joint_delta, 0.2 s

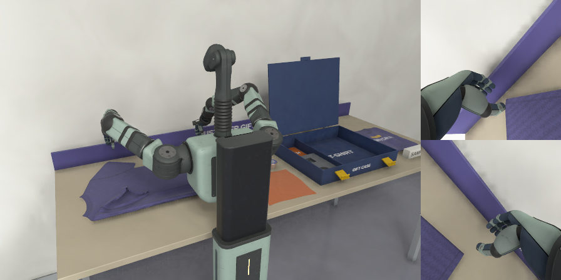R joints 122 15 37 79 36 -4 -21, 652 -154 107, 0 1 -100, 100 0 0, 36, tips 12 15 104, 18 64 106, 3 64 105, -10 64 102. L joints 111 32 47 54 34 -12 -53, 711 325 118, 8 -2 -100, -100 0 -8, 36, tips 13 -15 104, 18 -64 105, 3 -64 106, -11 -64 102. Torso joints 661. Base. Camera -909 491 813, 84 -38 -40, -42 -91 -1

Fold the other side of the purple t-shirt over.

R508514501560501541521501t500500500i500500500m500500500r500500500 L475479490452496471494500t500501501i500501500m500501499r500500500 B500500500
